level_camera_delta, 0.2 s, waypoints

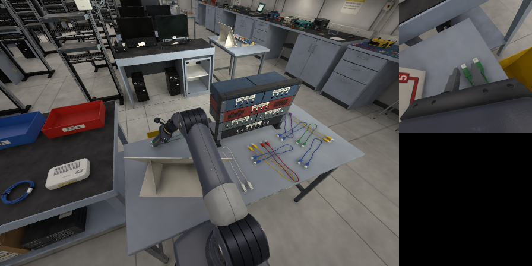R -275 716 635, -70 70 -12, -19 -1 98, 29. Base. Head -20 45. Camera 753, 0 71 71, 100 0 0

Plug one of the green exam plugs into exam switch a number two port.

R503509501500500500500 B500500500
